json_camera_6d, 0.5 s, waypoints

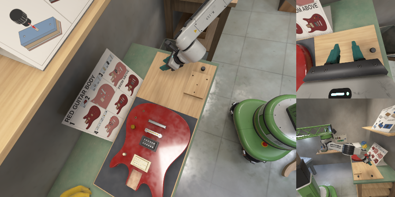R 90 -186 811, -46 5 89, 41 -87 26, 38. Base. Camera 1678, -18 -35 -92
{"arm": {"position": [0.090, -0.186, 0.811], "rotation": [-0.789, -0.484, -0.378, 0.411, -0.873, 0.262], "gripper": 0.038}, "base": [0.000, 0.000, 0.000]}

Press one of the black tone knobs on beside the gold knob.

{"arm": {"position": [0.152, -0.271, 0.870], "rotation": [-0.752, -0.549, -0.364, 0.498, -0.836, 0.232], "gripper": 0.038}, "base": [0.000, 0.000, 0.000]}
